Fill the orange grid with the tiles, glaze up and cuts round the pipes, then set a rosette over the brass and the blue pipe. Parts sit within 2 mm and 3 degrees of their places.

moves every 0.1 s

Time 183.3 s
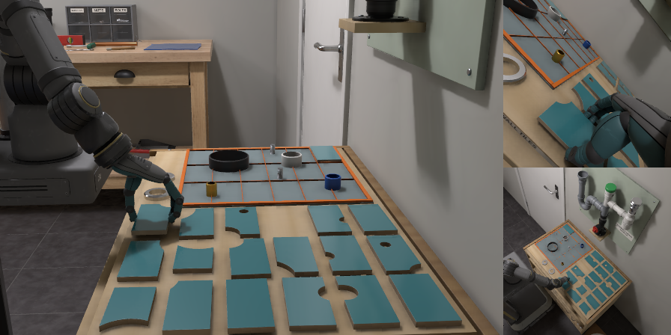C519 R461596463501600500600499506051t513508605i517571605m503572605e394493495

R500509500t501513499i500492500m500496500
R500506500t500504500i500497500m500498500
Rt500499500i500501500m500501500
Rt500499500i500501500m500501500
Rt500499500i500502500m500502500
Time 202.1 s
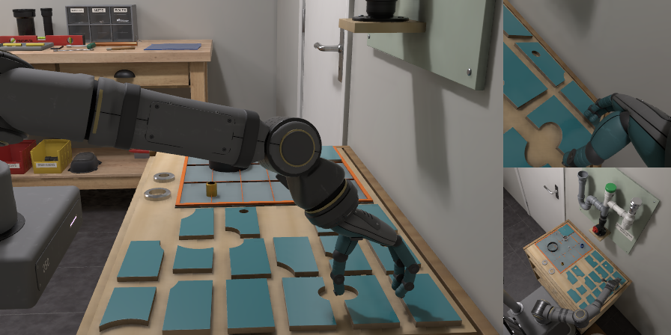C519 R540593400501600500600499506061t513503605i518576605m503576606e438530383

hold
R500507501
R501513501
R501517501
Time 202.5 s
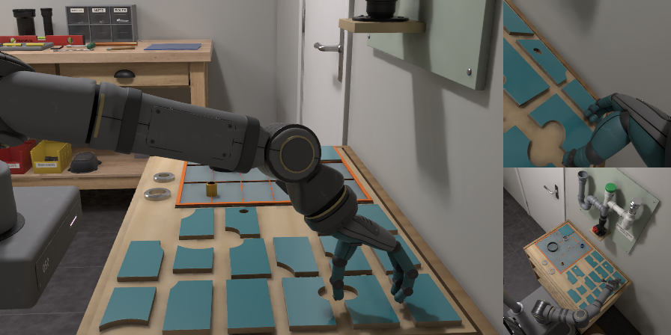C519 R540595400501600500600499506061t513503605i518576605m503576606e438530383

R501514501t500503500i500497500m501497500
R500510501t500505500i500495500m501495500
Ri500495500m500495500
R500502500t500504500i500495500m500495500
R500502500t500499500i500499500m500495500
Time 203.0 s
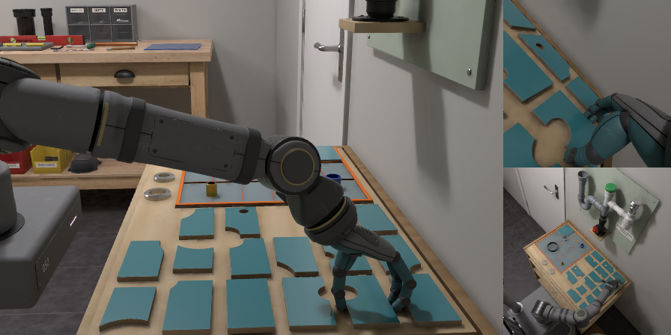C519 R540598401501600500600499506054t513506605i518572605m503572606e439532383

Rm500495500
Rt500504500i500498500m500499499
Rt500511500i500493500m500498499
Rt501518499i500489499m500496499
R500498500t501518498m500495499
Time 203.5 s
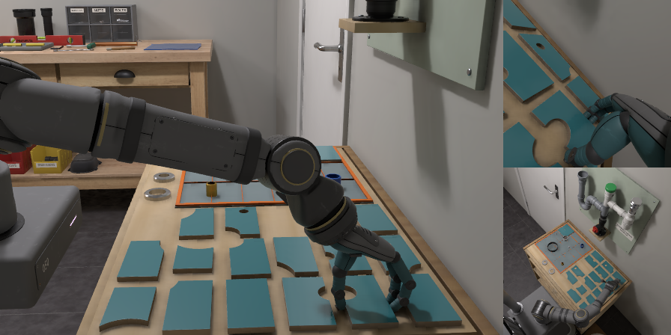C519 R540598401501600500600499506052t513506605i518570605m503571605e439532383

R501490500t501519498i500489499m500494499
R502478507
R502463519500500499500
R503461536499500498500m500494500
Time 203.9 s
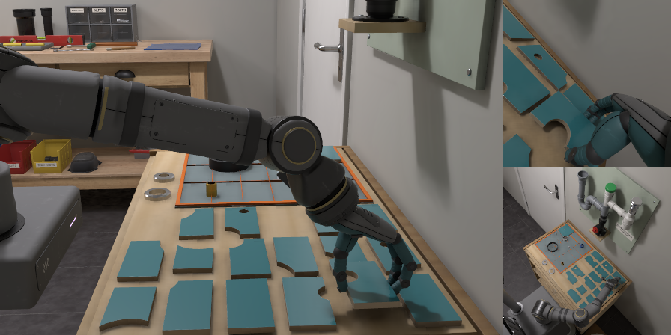C519 R540591404501600500600499506051t513507604i518570605m503571605e438529384

R505469553
R507483564499500498500
R508492570
R508497572500500498500
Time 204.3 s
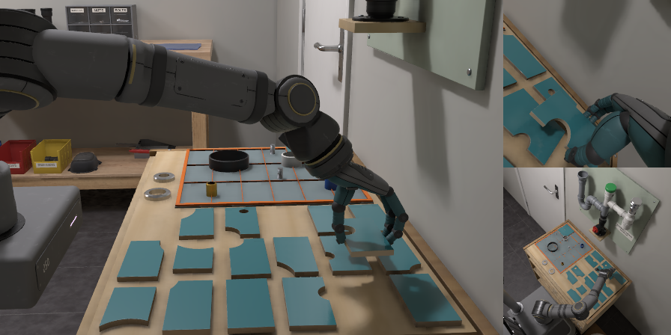C519 R542585424503600499600497506051t513507604i518570605m503571605e442522391

R507499572500500498500
R507500572499500498500
R507499572499500498500e524501536
R508499572499500498500
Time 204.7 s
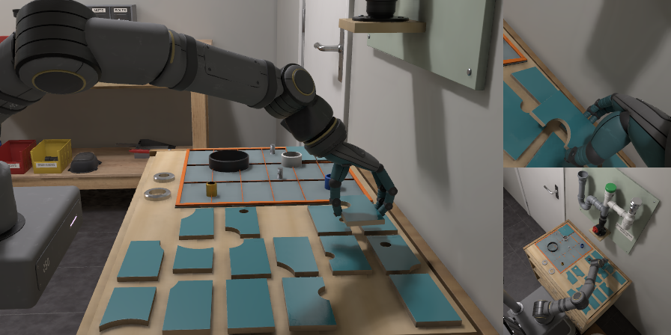C519 R544585448505600498600495506051t513507604i518570605m503571605e450520403

R508499572500500498500
R507499572500500498500
R507500572500500497500
R507500571
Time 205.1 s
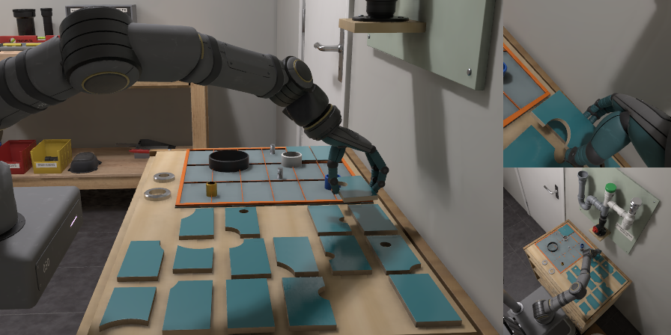C519 R547585472508600498600493506051t513507604i518570605m503571605e458522418

R507500571499499497500
R507501568
R506503561499500498500
R505505550499500498500
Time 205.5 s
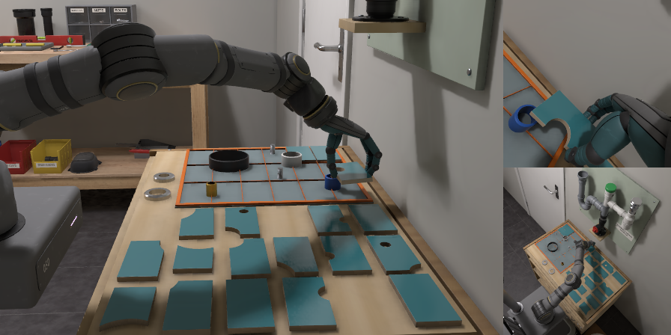C519 R549586494509599496599491506051t513507604i518570605m503571605e462528436

R503504537
R502503523
R501501512
hold
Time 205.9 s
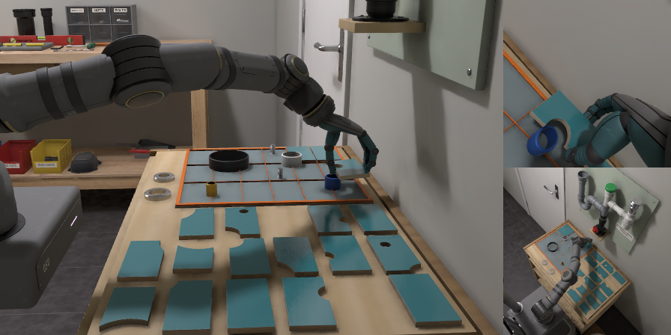C519 R550587502511599496599490506051t513507604i518570605m503571605e462533446

hold
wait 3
R500498498
hold
hold
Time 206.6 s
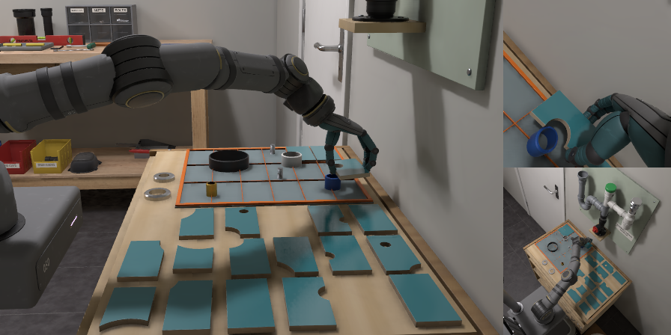C519 R550587502511599496599489507051t513507604i518570605m503571605e462533446

hold
R500503499501500500500
R500508499502501499500
R500515499
R500518499
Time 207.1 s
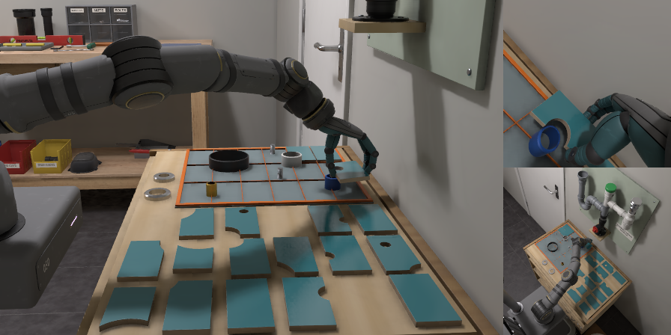C519 R550589502511599497599489506051t513507604i518570605m503571605e462533445

R500518499501500500500
R500516499
R501511499
R501508499
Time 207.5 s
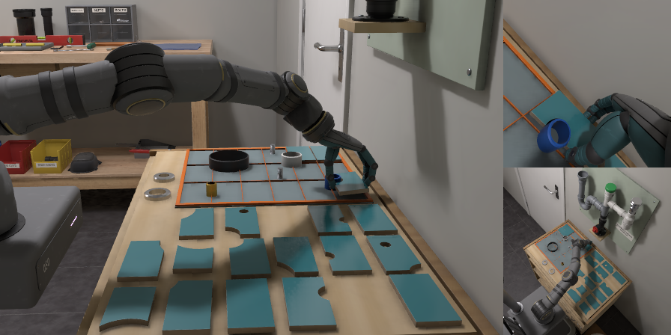C519 R550595502511599498599489506051t513507604i518570605m503571605e463536445

R500504501
hold
R499501501503500501500
R499502499505500501500
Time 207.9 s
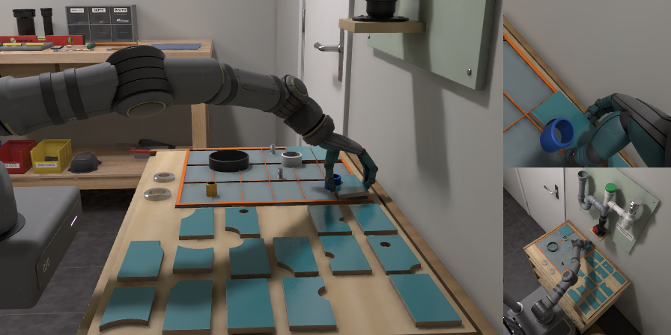C519 R550596502511599498599489506051t512507604i518570605m503571605e463536446

R498502498505500502500t503518498i499488499
R497502498502500502500t502513499i499491499m500495499
R496502499501500502500t500504500i500497500m500498500
Rt499499500i501500500m500501500
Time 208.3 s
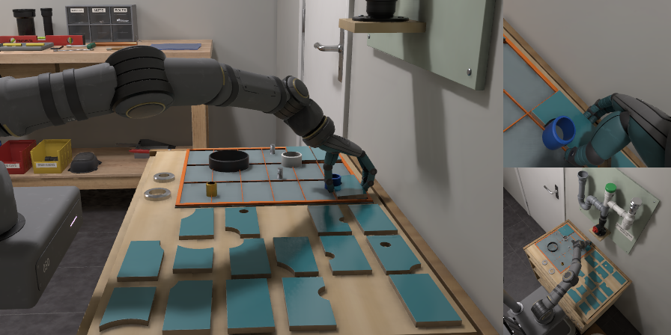C519 R549597502509600502599491505052t513507604i518571605m503571605e463536444

R499500499t499499500i500501500m500501500
Rt499498500i500501500m500501500
Rt499497500i500502500m500502500
Rt499495500i500503500m500503500
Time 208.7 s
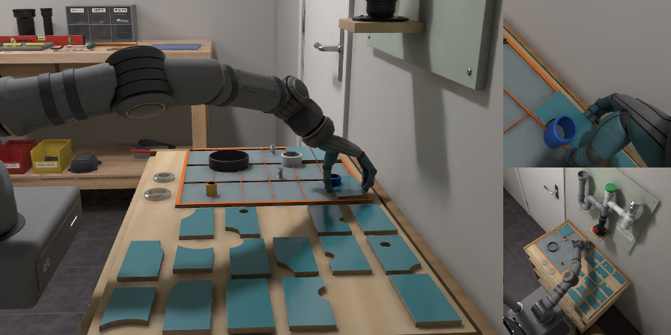C519 R549597502508600503600492505056t512505604i518573605m503574606e463536444

Rm500503500
Rt500496500
Rt500496500
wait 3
R500487499t501501500m500499500
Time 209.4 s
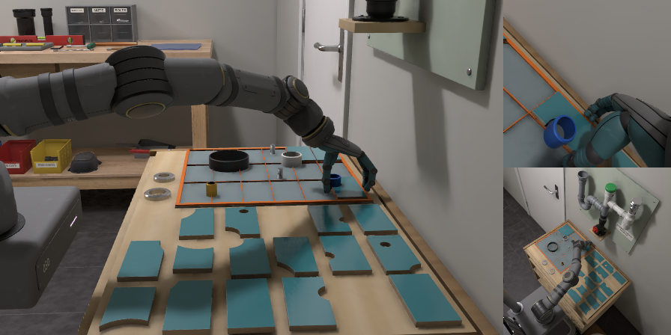C519 R549597502508600503600492505063t512500605i518576605m503576606e463536444

R500474499t501503500i500498500
R500461499t501508500i499494500m500497499
R500456499t501514500i499490500m500495499
R500453500t500499500i500502500m500501500
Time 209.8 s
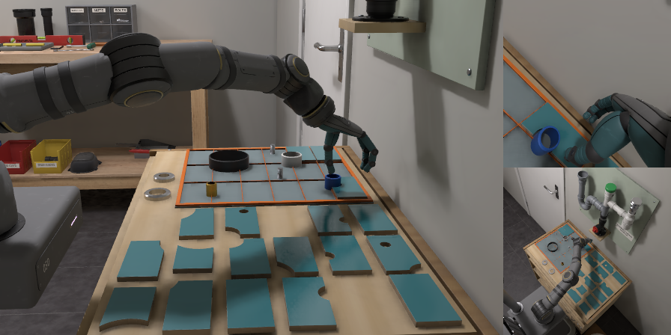C519 R549585502509600502599491505048t513510605i517569605m503573605e462532443

R500454500
R499466500
Rt500497500m500501500
hold
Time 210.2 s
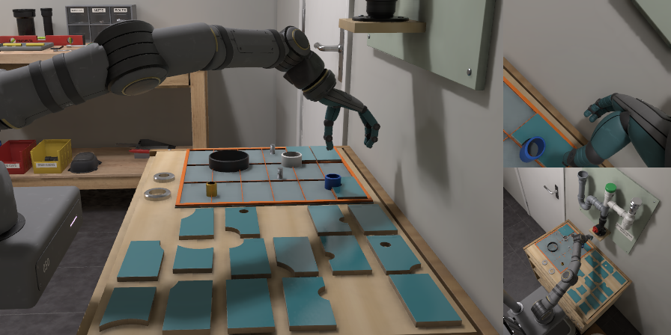C519 R549575502509600502599491505060t513503605i518575605m503576605e461528443

hold
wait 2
R503499498500500499500
R509496495500500495500
R518492491501499490500
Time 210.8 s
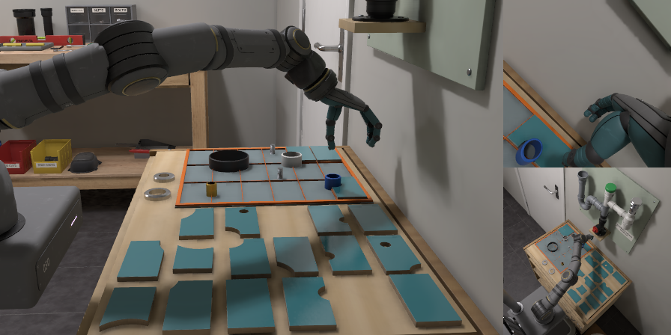C519 R550574502510599502599490505060t513503605i518575605m503576605e461528443

R527487486502497484500
R533483482502495479500
R536481477502492475500e498489482
R534480473502487474500e496485479
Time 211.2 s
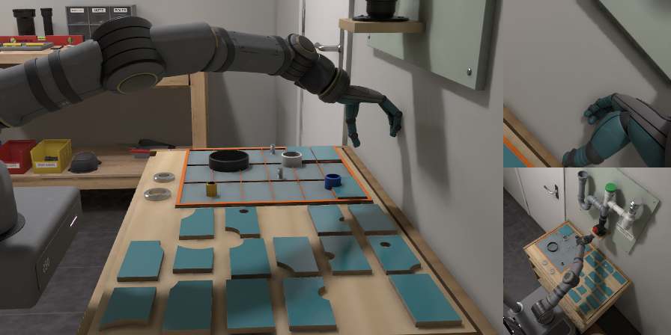C519 R561569497533594506593466511055t513503605i518575605m504566605e461526439

R530482467501483476500e494482477
R528487455501479481500i500504500m499516500e493483475
R527494441501480488500i500510500m499523500e494488474
R504503498500500501500t500507500i499509500m497520501e500500500 B500500500
